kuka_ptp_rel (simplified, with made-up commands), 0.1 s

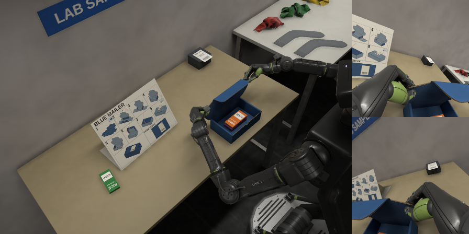R joints 57 53 -59 93 87 -28 53, 596 -153 1035, 10 86 -50, 99 -12 -1, 0, tips 15 37 124, 21 50 125, 4 52 124, -12 52 122, -28 49 110. L joints 37 38 -21 92 75 -53 43, 596 167 1035, 9 -86 -51, -99 -11 1, 0, tips 15 -37 124, 21 -50 126, 4 -52 125, -12 -52 122, -27 -49 109. Torso joints 456. Base. Camera -119 913 2186, 52 -40 -76, -67 -74 -7

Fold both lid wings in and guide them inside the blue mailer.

R: PTP_REL {A1 -1.58, A2 0.37, A3 1.06, A4 3.34, A5 -11.35, A6 -1.11, A7 11.86}
R: GRIP(0.1)
L: PTP_REL {A1 -1.78, A2 0.11, A3 0.18, A4 3.37, A5 -6.06, A6 0.78, A7 6.50}
